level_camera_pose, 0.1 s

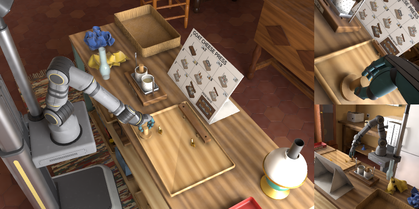R -47 1225 958, 0 100 0, 79 0 62, 26, tips 13 19 105, 17 59 106, 3 57 106. Camera 2084, 0 74 67, 100 -1 0
R488806489500600500579500562026t500500500i500500500m500500500

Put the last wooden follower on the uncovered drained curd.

R488807489500600500579500562013t500507499i500493499m500494499
